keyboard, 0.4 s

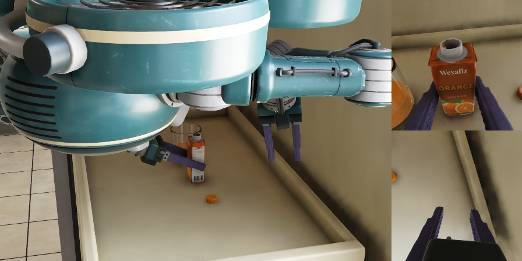R 181 474 1059, 17 94 29, 98 -13 -16, 40. L 6 583 1262, 88 42 21, 23 0 -97, 47. Camera 1631, 0 37 93, 100 0 0

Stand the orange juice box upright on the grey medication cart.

L> d1 z23
